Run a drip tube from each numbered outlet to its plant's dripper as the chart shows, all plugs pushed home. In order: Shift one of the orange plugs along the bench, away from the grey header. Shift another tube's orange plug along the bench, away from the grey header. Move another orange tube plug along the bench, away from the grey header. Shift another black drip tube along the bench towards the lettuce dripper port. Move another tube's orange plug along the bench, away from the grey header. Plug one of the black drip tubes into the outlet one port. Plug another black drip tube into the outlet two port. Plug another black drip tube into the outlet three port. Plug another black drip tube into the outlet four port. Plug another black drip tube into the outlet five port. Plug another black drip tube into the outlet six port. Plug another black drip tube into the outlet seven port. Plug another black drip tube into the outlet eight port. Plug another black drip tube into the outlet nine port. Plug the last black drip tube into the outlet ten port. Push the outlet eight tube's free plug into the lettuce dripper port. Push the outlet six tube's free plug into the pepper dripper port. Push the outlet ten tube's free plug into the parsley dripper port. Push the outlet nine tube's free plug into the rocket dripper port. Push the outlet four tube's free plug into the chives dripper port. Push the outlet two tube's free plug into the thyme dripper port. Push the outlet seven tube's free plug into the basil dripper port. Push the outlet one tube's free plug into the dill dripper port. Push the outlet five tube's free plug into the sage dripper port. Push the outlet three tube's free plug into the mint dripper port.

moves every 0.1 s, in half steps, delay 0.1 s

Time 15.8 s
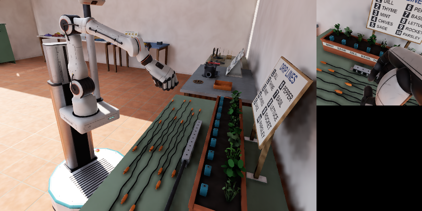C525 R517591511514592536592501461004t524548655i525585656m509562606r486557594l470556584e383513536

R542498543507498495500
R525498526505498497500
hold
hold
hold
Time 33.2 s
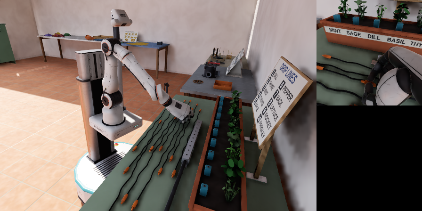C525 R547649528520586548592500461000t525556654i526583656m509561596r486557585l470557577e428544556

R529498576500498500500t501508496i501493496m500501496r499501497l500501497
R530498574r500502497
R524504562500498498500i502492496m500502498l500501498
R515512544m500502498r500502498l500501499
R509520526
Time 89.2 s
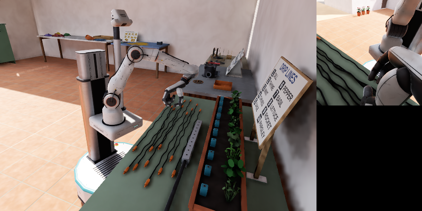C525 R529637541501589455400501498005t524548655i525586657m509562605r486557594l470556585e463553565

R489480394502466502500
R490484392502466502500
R490488392502466502500
R488490391504466501500
R488494391504466501500
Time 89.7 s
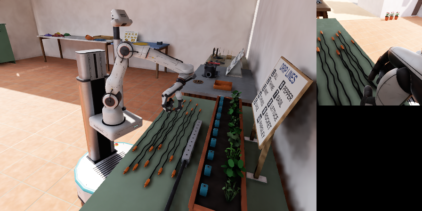C525 R527633509515591462407500463005t524548655i525586657m509562605r486557594l470556585e446547558

R490496392502466502500
R488500389502466502500
R487504393502466502500
R488508391502466502500
R490512392502466502500
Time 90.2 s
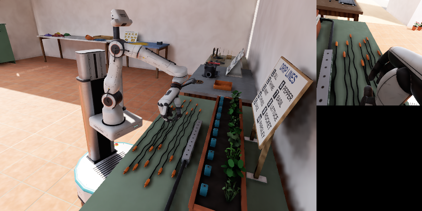C525 R525633484523593472422500438005t524548655i525586657m509562605r486557594l470556585e440545555

R490514392502466502500
R489514394500466502500
R488514391500466502500
R489516394500466502500
R493520398500468502500
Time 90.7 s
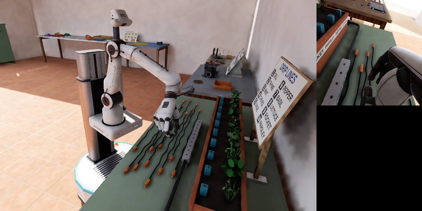C525 R523638452527595485449501414005t524548655i525586657m509562605r486557594l470556585e439546548

R494522413498474500500
R498530442498484500500
R503536476
R503526495
R500510502
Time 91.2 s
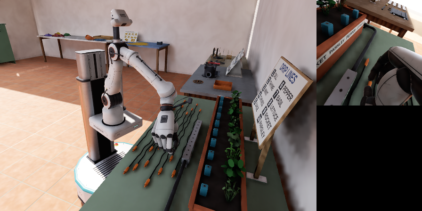C525 R523645436528596490464501407005t524548655i525586657m509562605r486557594l470556585e443548541

hold
hold
R509510496
R516520491498500498500
R512522490
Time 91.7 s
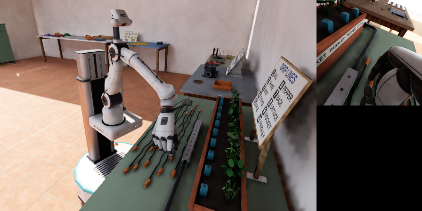C525 R524647436528595489463500407005t524548655i525586657m509562605r486557594l470556585e444548540

R505518495
R500514498
R500516502
R498516502
R496514501
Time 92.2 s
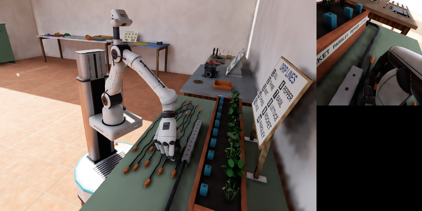C525 R526653434529595489463500407005t524548655i525586657m509562605r486557594l470556585e447550538

R487508505
R478500510
R473498511
R478498510
R486498507
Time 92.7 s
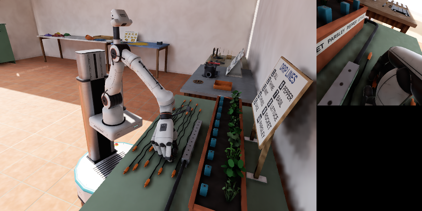C525 R523655436529595488463500407005t524548655i525586657m509562605r486557594l470556585e445549539

R493498503
hold
hold
hold
R500478500
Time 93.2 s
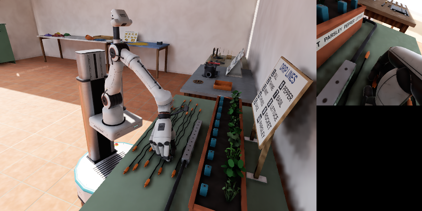C525 R521655436529595488463500407005t524548655i525586657m509562605r486557594l470556585e444548540

R502458498
R504448501498504500500
R502452502498510500500
R501470504498520498500
R501488506499532496500
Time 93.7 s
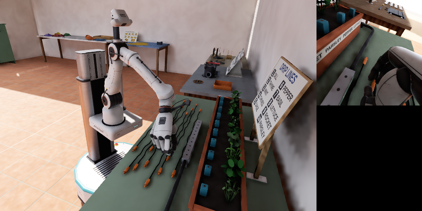C525 R522645436529595487460499408005t524548655i525586657m509562605r486557594l470556585e442547542

R498500508497540495500
R498502510497542495500
R498504510497544495500
R498504510495544497500
R500506510495544497500
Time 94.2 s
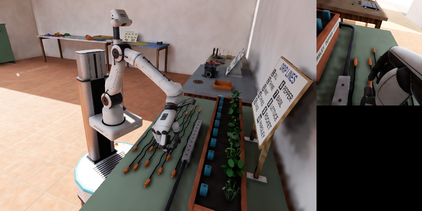C525 R521644438526593473427500432005t524548655i525586657m509562605r486557594l470556585e450550540

R500506510495544497500
R500506510494546499500
R498506508494546499500
R498508508494544499500
R498508508494544499500
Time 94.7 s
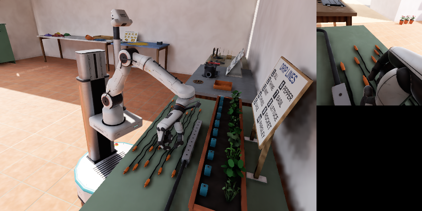C525 R521645440514590459405500468005t524548655i525586657m509562605r486557594l470556585e462557534

R500506508494544499500
R500508508494544499500
R498508508494546501500
R499510506494544501500
R499508506494542501500
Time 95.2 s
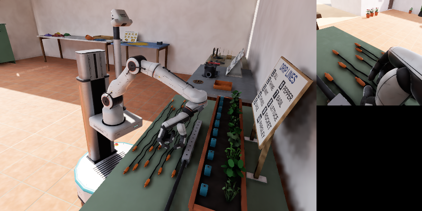C525 R520647442497588452400500505005t524548655i525586657m509562605r486557594l470556585e472565529

R499508506496538501500
R497506504496530501500
R498506502496522501500
R498504500498512502500
hold
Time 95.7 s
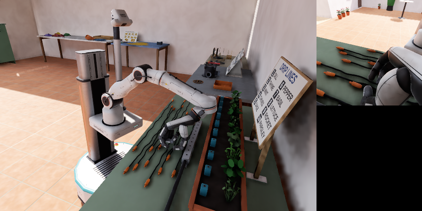C525 R520649443481585452407500537005t524548655i525586657m509562605r486557594l470556585e480577522

hold
hold
R492502488500492500500
R487506475502486500500
R482508468502486498500
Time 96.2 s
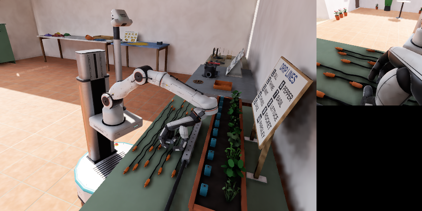C525 R519649442481585451407500536005t524548655i525586657m509562605r486557594l470556585e480576522

R484508468500486498500
R488510477500488498500
R493514486500492500500
R495514495
R498514500
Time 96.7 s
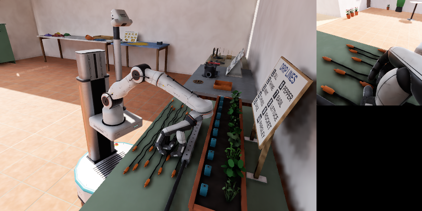C525 R516653435487586451403500525005t524548655i525586657m509562605r486557594l470556585e477574521

R498508500
hold
R498498502
hold
hold
hold
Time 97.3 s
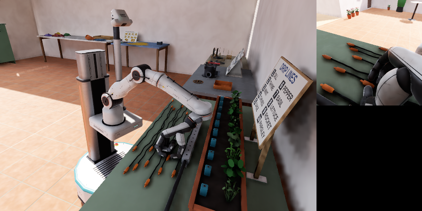C525 R516655435487586450403500525005t524548655i525586657m509562605r486557594l470556585e477575521

Rt500504500i500495500
hold
Rt500504500i500495500
Rt500503500i501495500
Rt500498500i501494500
hold
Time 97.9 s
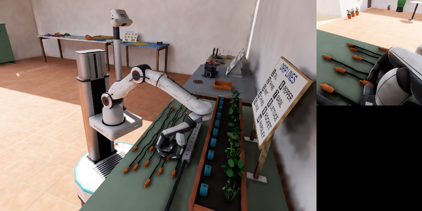C525 R516655435487586450403500525000t524551655i526581658m509562605r486557594l470556585e477575521

Ri501493499
Ri501494499
Ri500494499
Rt500504499i500497498
Rt501509497i501493496m500500497r500500497l500500497
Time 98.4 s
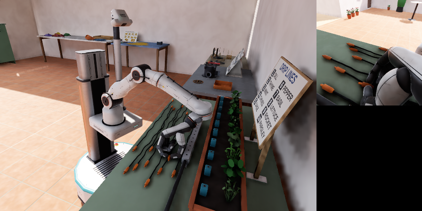C525 R516655435487586450403500525000t524548655i526576658m509562605r486557594l470556585e477575521

Rt501513495i502489493m500500495r500500496l501500496
R498496500t501513495i502488493r500500496
R498488500m500500495r500500496l501501496
R498478500m500500496r500500496
R498470500i502487493m500500496r500500496l501501497
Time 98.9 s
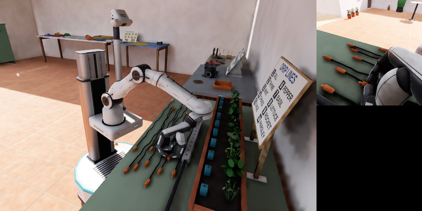C525 R516653435487586450403500525000t524551655i526576658m509562599r486557588l470556579e477574521

R498466500m500500496r500501496l500501497
R498466500m500500496r500501496l500501497
R498470502t501513494i503487492m500500496r500501496l500501497
R500474500m500500496r499501496l500501497
R500482500
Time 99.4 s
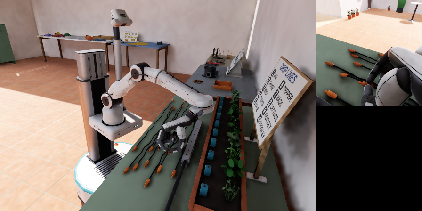C525 R516644435487586450403500525000t524551655i527576658m509562592r486558582l470558574e476572522

Rm500501497r499502498l500501498
hold
hold
Rm500501500r500502499
R498498502
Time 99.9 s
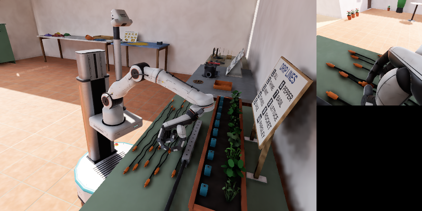C525 R516644435487586450403500525000t524551655i528576658m509563589r486560580l469559572e476572522

hold
hold
hold
hold
hold
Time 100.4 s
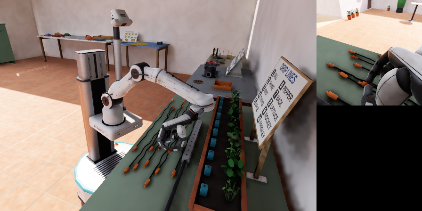C525 R516644435487586450403500525000t524551655i528576658m509564589r486561579l469559572e476572522

hold
hold
hold
hold
hold
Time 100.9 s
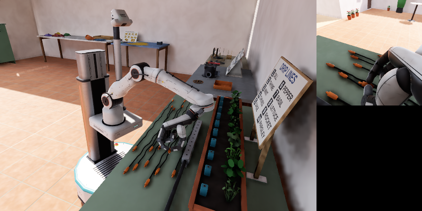C525 R516644435487586450403500525000t524551655i528576658m509564589r486561579l469559572e476572522

hold
hold
hold
hold
hold
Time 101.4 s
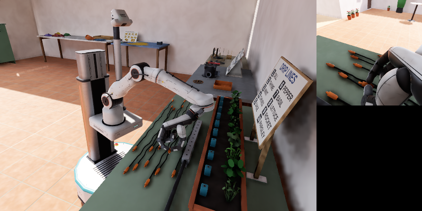C525 R516644435487586450403500525000t524551655i528576658m509564589r486561579l469559572e476572522

hold
R504492511508502493500
R512486521515506487500
R520478533521508480500
R526476540528510475500
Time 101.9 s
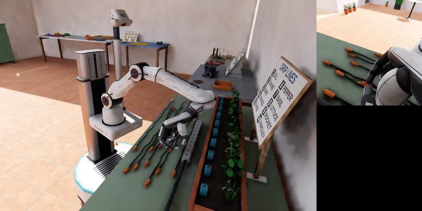C525 R519642438491590457404504528000t524551655i528576658m509564589r486561579l469559572e475572522

R529470547530512472500
R529472547531510470500
R531470549531508468500
R531470549530508465500
R532472552530508465500
